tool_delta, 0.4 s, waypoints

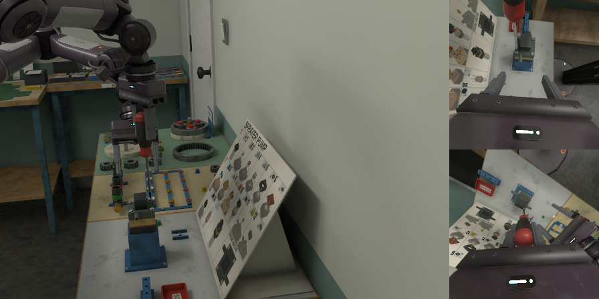R -184 343 1107, -1 100 0, -70 0 72, 29. L -223 459 1184, 9 82 -57, -99 -1 -17, 78. Base. Camera 646, -1 33 94, 100 3 0

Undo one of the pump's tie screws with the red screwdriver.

R500500507500500486471 L500500500 B500500500
